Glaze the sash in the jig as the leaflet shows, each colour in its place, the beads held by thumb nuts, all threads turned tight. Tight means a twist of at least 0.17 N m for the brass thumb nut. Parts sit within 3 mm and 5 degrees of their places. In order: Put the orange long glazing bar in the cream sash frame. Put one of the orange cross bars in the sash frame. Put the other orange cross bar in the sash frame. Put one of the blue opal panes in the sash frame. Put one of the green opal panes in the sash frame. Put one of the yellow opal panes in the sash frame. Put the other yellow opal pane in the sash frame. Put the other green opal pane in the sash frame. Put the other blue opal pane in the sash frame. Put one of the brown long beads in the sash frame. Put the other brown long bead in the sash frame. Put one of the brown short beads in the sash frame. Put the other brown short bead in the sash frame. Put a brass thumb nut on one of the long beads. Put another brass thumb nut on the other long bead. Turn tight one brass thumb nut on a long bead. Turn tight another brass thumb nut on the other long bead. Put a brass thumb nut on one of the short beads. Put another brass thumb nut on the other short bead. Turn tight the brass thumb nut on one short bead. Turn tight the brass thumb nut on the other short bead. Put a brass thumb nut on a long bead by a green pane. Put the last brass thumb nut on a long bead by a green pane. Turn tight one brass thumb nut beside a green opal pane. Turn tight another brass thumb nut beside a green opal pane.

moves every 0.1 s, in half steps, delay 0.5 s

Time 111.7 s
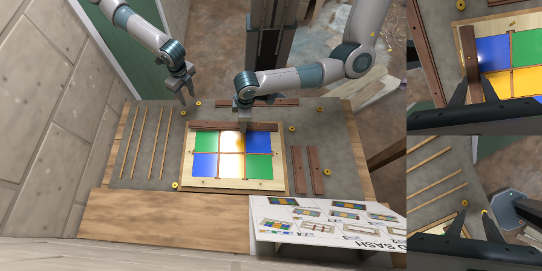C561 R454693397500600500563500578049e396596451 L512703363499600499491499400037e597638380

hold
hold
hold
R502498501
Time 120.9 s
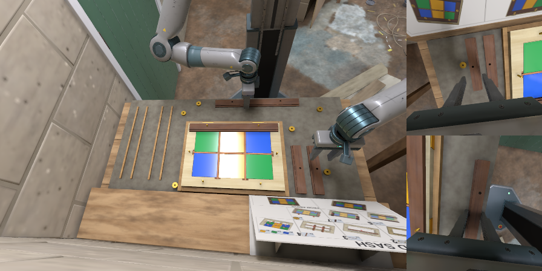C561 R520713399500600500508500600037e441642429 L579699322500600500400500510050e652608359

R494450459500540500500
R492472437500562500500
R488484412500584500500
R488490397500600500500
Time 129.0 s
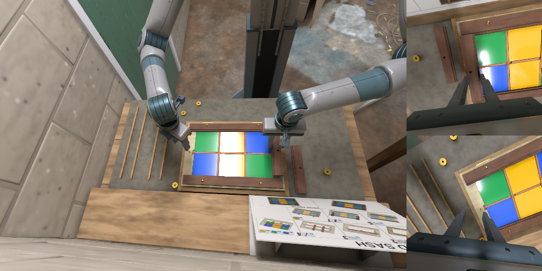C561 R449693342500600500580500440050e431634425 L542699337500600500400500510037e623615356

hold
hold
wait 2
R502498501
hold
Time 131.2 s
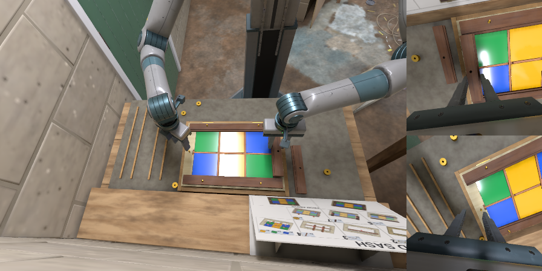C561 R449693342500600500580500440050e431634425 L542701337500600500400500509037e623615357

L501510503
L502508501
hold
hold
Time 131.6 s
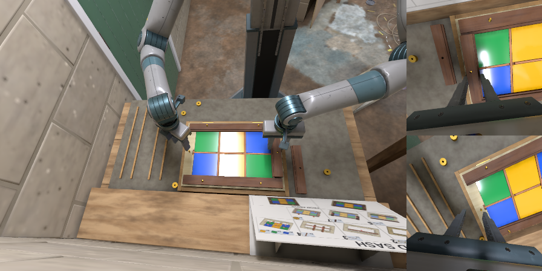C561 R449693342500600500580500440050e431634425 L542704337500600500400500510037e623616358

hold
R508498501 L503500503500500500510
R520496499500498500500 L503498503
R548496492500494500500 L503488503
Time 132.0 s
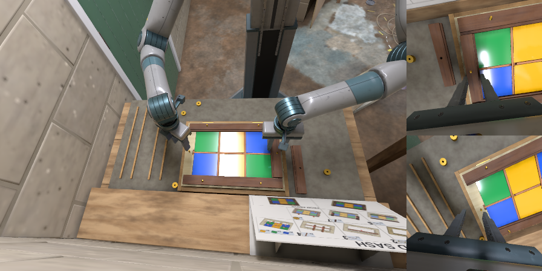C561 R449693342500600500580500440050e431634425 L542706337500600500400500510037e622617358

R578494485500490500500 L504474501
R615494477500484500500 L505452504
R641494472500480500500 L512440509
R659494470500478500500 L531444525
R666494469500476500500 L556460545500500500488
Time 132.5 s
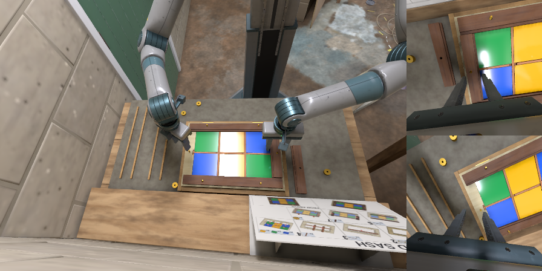C561 R450693342500600500580500440050e431635425 L542706337500600500400500510047e622618358

R666496469500476500500 L583474568
R668498467500476500500 L605482585
R667500467500478500500 L620488597
R667502467498478499500e606500429 L626492601
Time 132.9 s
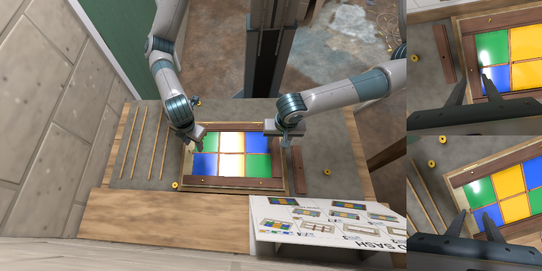C561 R465692338500600500584500446050e439637418 L543700338500600500400500510047e624615357

R667506467498478499500 L628498602
R667508467498476499500 L628504604e623492559
R666510469498476499500 L626508603e621488565
R664512468498476499500 L622512602e614484571
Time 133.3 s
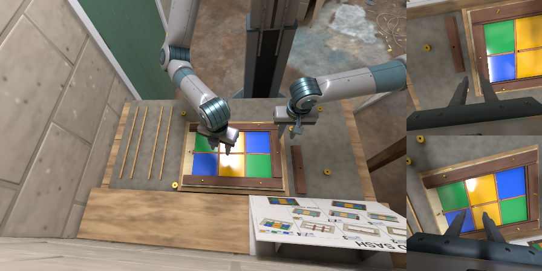C561 R492692332500600501591500458050e454641407 L554694346500600499400500510035e637614359

R664514468498476499500 L610514593e604486571
R659514468498478499500 L592514578e586484562
R644514471498480499500 L564510556
R621512475498484499500 L539506534
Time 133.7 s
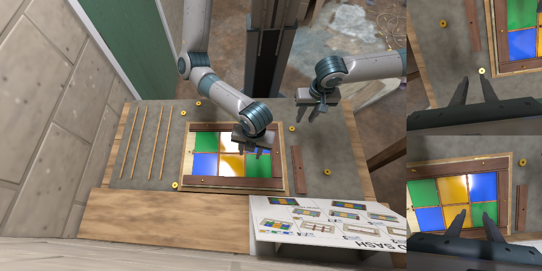C561 R515693327500600500595500468050e472641396 L572694360499600499400500510035e658614367

R584508482498488499500 L516502519
R550504491499492497500
hold
L499498502
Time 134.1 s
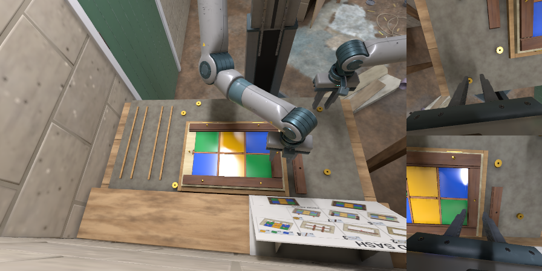C561 R545696321500600501598500482050e493637387 L593696377499600500400499510035e676612379

hold
hold
R499498502
hold
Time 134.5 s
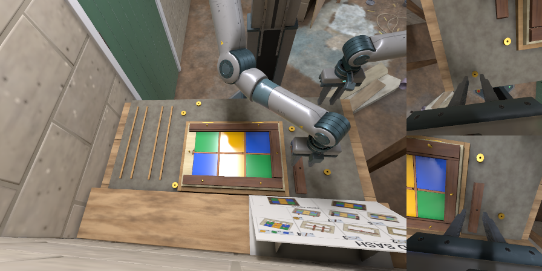C561 R562698317499600500599501490050e507631382 L598697381500600500400500510035e681611382

hold
hold
hold
R497498503 L495498502
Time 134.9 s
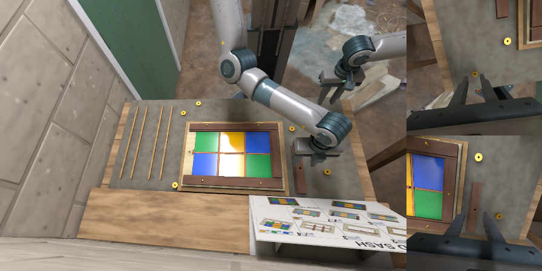C561 R563698317500600500600500491050e508631382 L598697381500600500400500510035e681611382

R495498502
L495498502
hold
hold
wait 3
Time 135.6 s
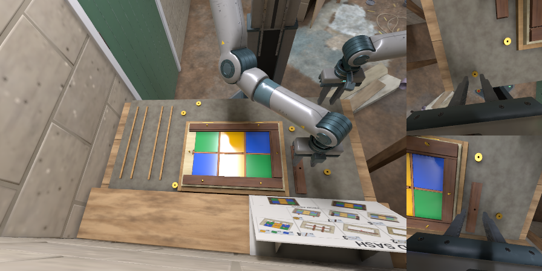C561 R563698317500600500600500491050e507631382 L598697381500600500400500510035e681611382

hold
R497508501
R495518502
R495536502
R495548502
R497554501
R497554503
R499542502
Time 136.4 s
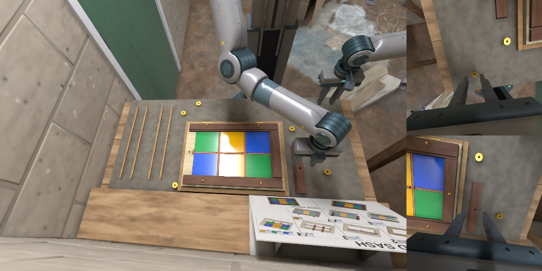C561 R563698317500600500600500491050e507631382 L598697381500600500400500510035e680611382

R499530502
R499518502
hold
R497504503
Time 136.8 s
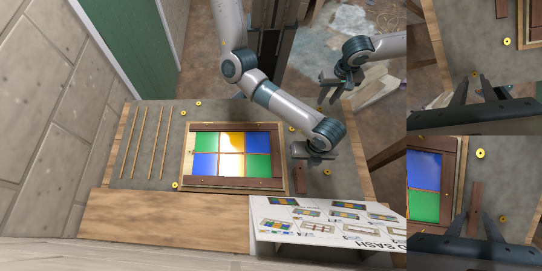C561 R562706317500600500600500491050e508632383 L598697381500600500400500510035e680611382

hold
R497498501500500500460
R497498501500500500460
R499498502500500500460
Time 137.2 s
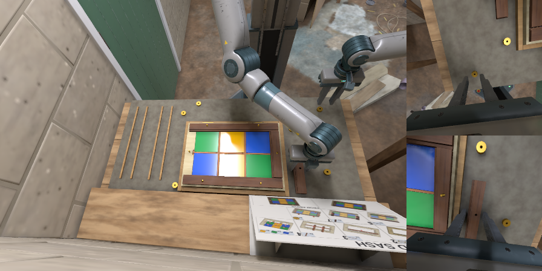C561 R562712317500600500600500491050e510632383 L598697381500600500400500510035e680611382

R499498502500500500490
R499498502500500500490
R499496502500500500490
hold
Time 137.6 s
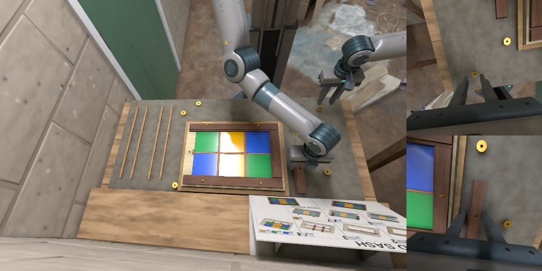C561 R562713317500600500600500491048e510633384 L598697381500600500400500510035e680611382

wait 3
R497488503
R497474503
R497444503
R497420503500498500500
R490414505500492500500
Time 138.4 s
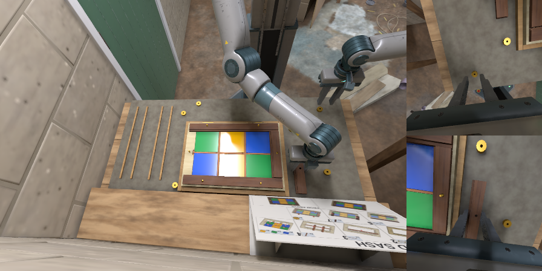C561 R562712317500600500600500491037e511632383 L598697381500600500400500510035e680611382

R476428508500480500500e463492484
R448452513500458500500e437496487
R421472517502436501500e409498491
R393486522502414501500e384498497
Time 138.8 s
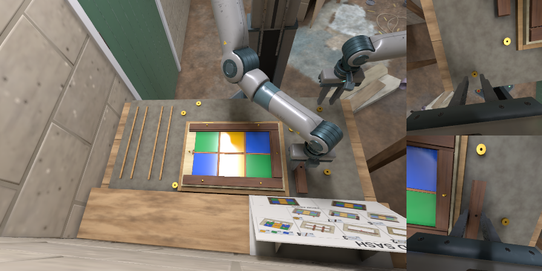C561 R562708317500600500600500491037e509633383 L598697381500600500400500510035e680611382

R377490526502400501500
R367492529502390501500
R365492530502386501500
R365494530502386501500
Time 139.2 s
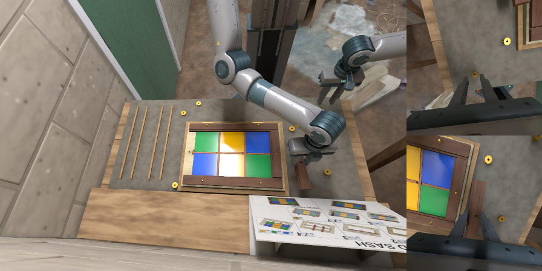C561 R558697317500600499600500505037e503632382 L598697381500600500400500510035e680611382

R365494530502386501500
R363498529502386501500
R363498529503386499500
R363500529503386499500
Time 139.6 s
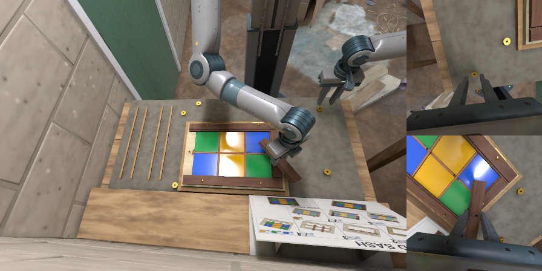C561 R538695321500600499582501557037e482632383 L598697381500600500400500510035e680611382

R365502530502386501500
R365504528500386500500
R365506528500386500500
R365508528500386500500
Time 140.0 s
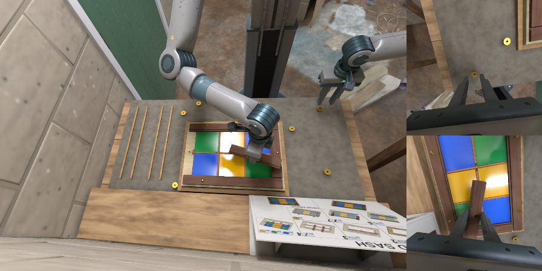C561 R517695326499600500531501595037e459627386 L598697381500600500400500510035e681611382

R365508530500386500500
R365508528500386500500
R370510528502388501500
R383510526502400501500
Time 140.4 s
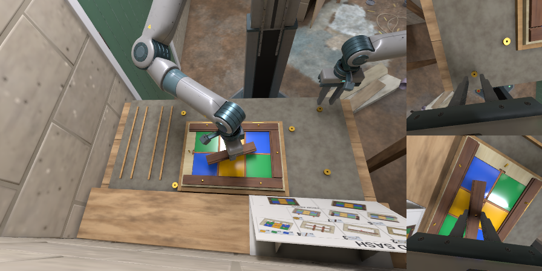C561 R495695330500600500468500595037e439619391 L598697381500600500400500510035e681611382

R400508522500414500500
R430504516500440500500
R457502512500462500500
R479500505
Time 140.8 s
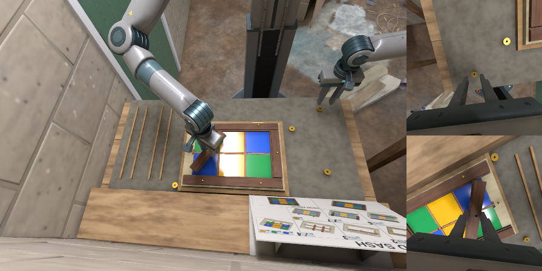C561 R473697335500600500418500557037e423609398 L598697381500600500400500510035e681611382

R493498502500492500500
hold
hold
hold
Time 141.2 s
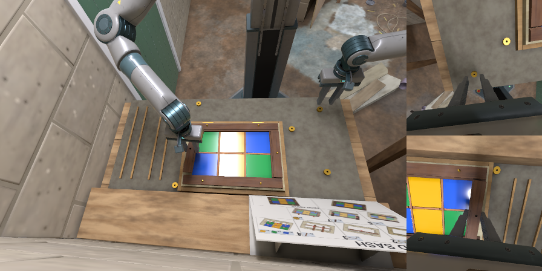C561 R457699338500600500401500515037e414602405 L598697381500600500400500510035e680611382

hold
hold
hold
R504498501
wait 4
R501498503
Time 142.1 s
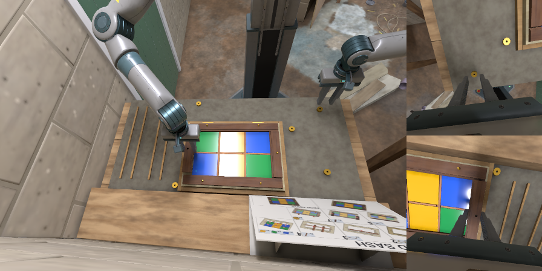C561 R456699338500600500400500509037e413601406 L598697381500600500400500510035e680611382

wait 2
R501502503 L500508504
R499506502 L500520506
R500510500 L500538506
R502510501 L500550504
R502512501 L500558504
R501514503 L499556504
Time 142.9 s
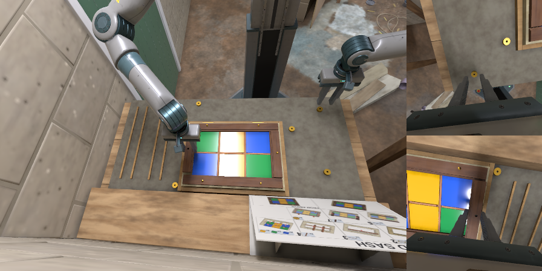C561 R456699338500600500400500509037e413601406 L598697381500600500400500510035e680611382

R501514503 L499546502
R499514502 L501534503
R499512502 L502520501
R499512502 L502510501500498500465
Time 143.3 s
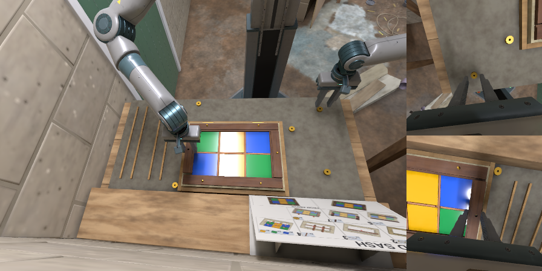C561 R456701338500600500400500510037e413602405 L598703381500600500400500509035e680614383

R501510503
R501510503497498501500
hold
L499500502
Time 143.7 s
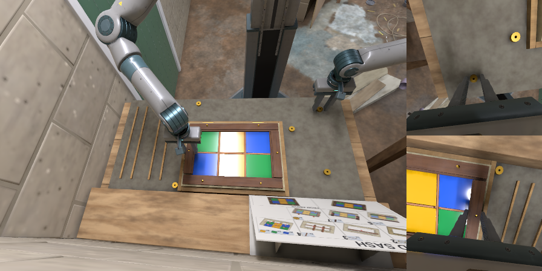C561 R456704338500600500400500509037e414603405 L597711382500600500400500510035e678617385

R501506503498500499500
hold
hold
hold
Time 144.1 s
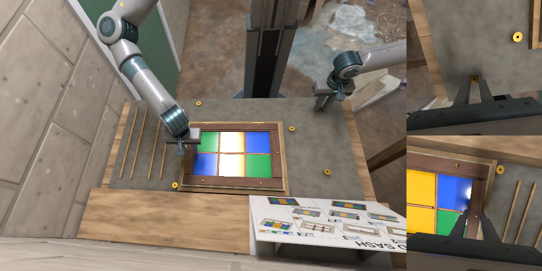C561 R456705338500600500400500509037e415604405 L597712382500600500400500509023e678618386

hold
hold
R502504501
R501502498
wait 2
R500504500
hold
R501504503
hold
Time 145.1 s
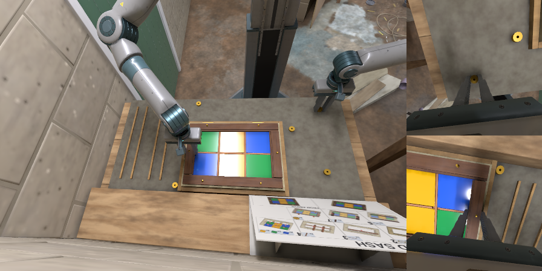C561 R456705338500600500400500509037e415604405 L597712382500600500400500509023e678618386

R500502504
hold
hold
R500500504502500501510
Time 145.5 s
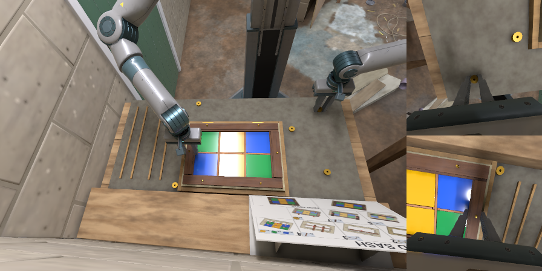C561 R456705338500600499400500509037e415605405 L597712382500600500400500509023e678618386

hold
R502496501
R502486501
R502472501
R498452499
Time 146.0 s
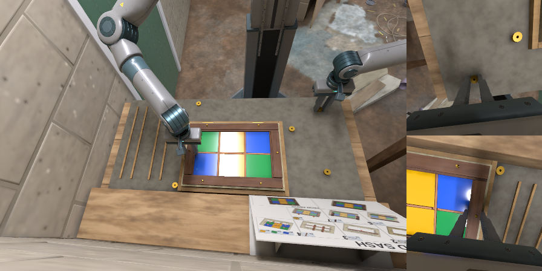C561 R456706338500600499400500509037e415605406 L597712382500600500400500509023e678618386

R494438493
R480442473
R467456451500500500488
R449472425
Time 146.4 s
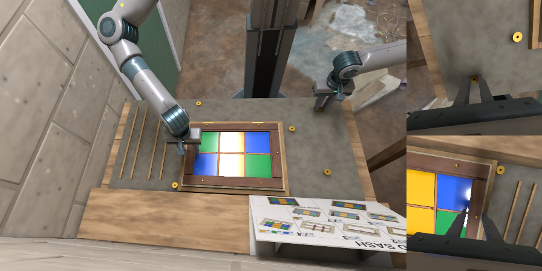C561 R456705338500600499400500509047e415605405 L597712382500600500400500509023e678618386

R435482405
R424494394
R421502391500500500500
R429510400
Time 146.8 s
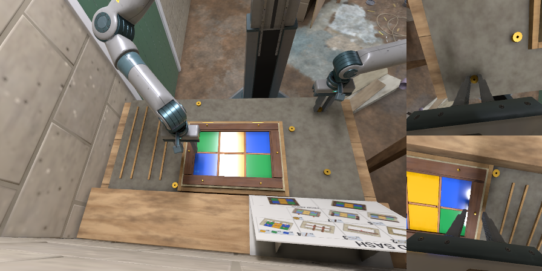C561 R455697337500600499400500509047e413601405 L597712382500600500400500509023e678618386

R441514413
R459512440
R474508462
hold
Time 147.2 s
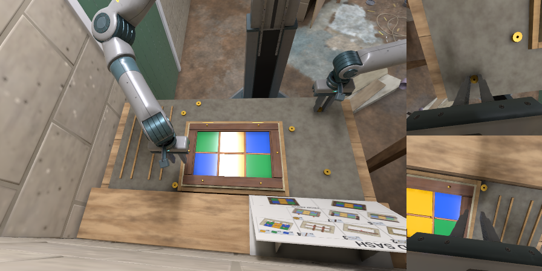C561 R445694323500600500400500509035e416599398 L597712382500600500400500509023e678618386

hold
hold
hold
hold
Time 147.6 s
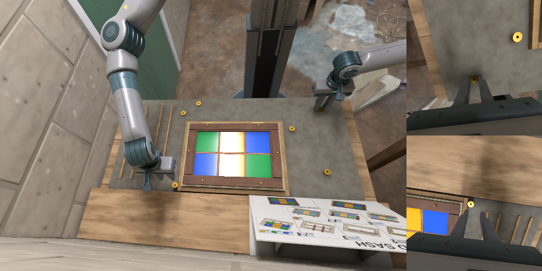C561 R435696308501600501400501509035e425600388 L597712382500600500400500509023e678618386

hold
hold
hold
R513502501500500500465
R524504498
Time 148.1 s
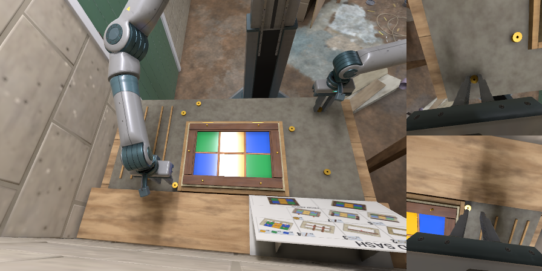C561 R433697306500600500400500509035e427600386 L597712382500600500400500509023e678618386

R535508498
R535508498
R526514499
R515520499
R507532503
R503542503
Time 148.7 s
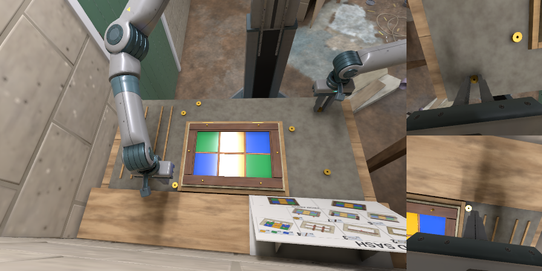C561 R434698306500600500400500509000e428600386 L597712382500600500400500509023e678618386

R501546503
R501542503
R502530501
R499520502
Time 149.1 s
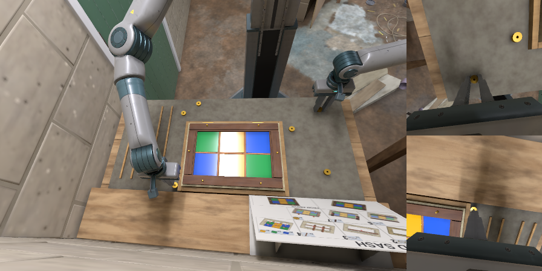C561 R439700305500600500400500509000e430602385 L597712382500600500400500509023e678618386

R495510502
R486504503
R477502504
R472502506
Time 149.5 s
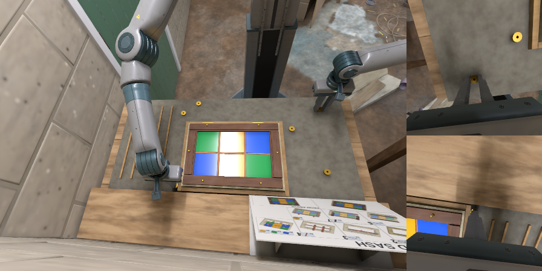C561 R439707305500600500400500509000e434605383 L597712382500600500400500509023e678618386

R473502505
R478502507
R488502504
R492500503
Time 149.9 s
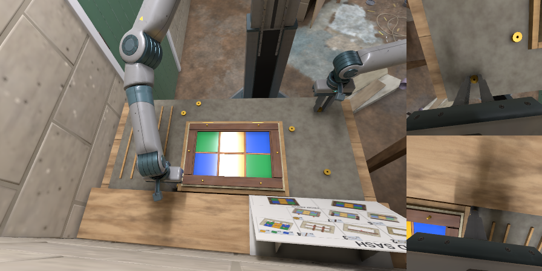C561 R439710305500600500400500509000e436607383 L597712382500600500400500509023e678618386

R496490505e497490492
R497476503
R499450502
R501430503500500500535
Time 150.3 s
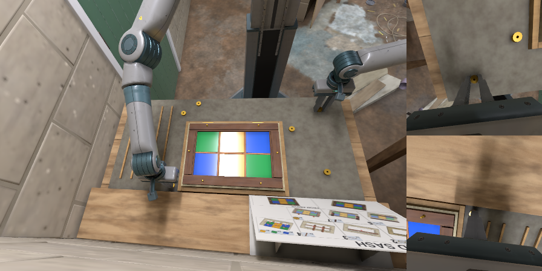C561 R435710305501600500400501509000e435606383 L597712382500600500400500509023e678618386

R501434503
R503454503
R501476503
hold
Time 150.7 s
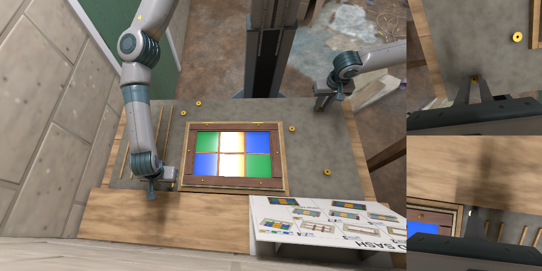C561 R433709306500600500400500509000e434605383 L597712382500600501400500509023e678618386

hold
hold
hold
R504506501500500500496
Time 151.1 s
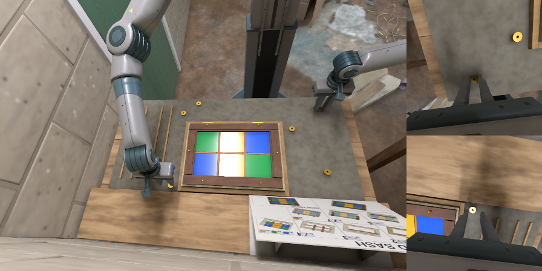C561 R434699306500600500400500509035e428601385 L597712382500600500400500509023e678618386

R507516503
R509534504
R507546503
R506552502
R503550503
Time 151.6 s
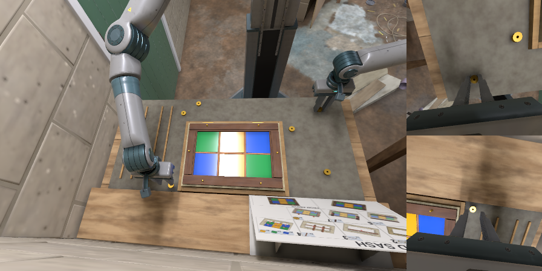C561 R433698306500600500400500509035e428600385 L597712382500600500400500509023e678618386

R501542503
R501530503
hold
R501508503
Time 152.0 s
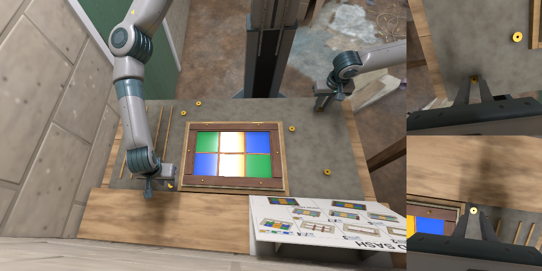C561 R434703306500600500400500509031e431602384 L597712382500600500400500509023e678618386

hold
hold
hold
R501498503500500500469
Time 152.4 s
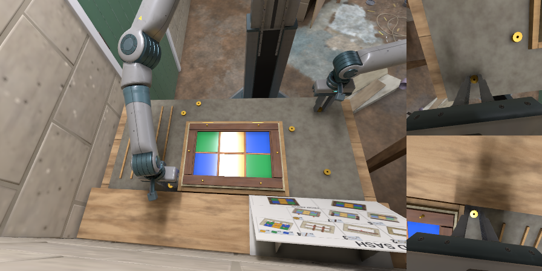C561 R435711306500600500400500509031e436606383 L597712382500600500400500509023e678618386

hold
hold
hold
hold
